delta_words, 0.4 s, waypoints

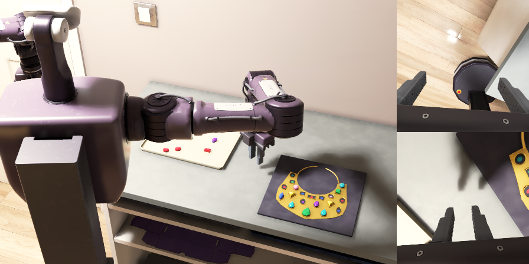R 141 1261 1432, 0 100 0, 61 0 -79, 26. L -542 1120 1567, 0 100 0, 100 0 0, 110. Base. Camera 1320, -2 63 78, 100 3 0

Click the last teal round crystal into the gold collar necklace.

R left 119 away 95 cw 1 L right 0 tipaway 0 B500500500
